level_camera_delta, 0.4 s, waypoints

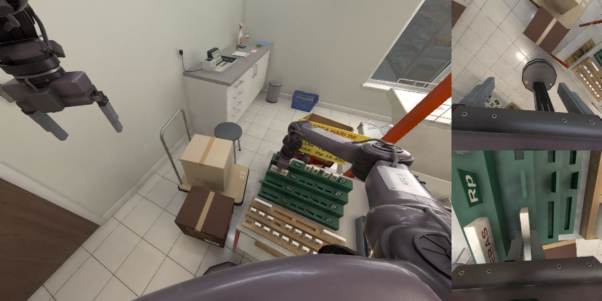R 299 689 478, -1 100 0, -46 0 -89, 11. L -321 233 273, 0 100 0, 97 0 24, 110. Base. Head -14 48. Camera 829, 0 75 67, 100 0 0

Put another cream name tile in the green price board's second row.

R500504500500500499489 L501500499500500500500 B500500500
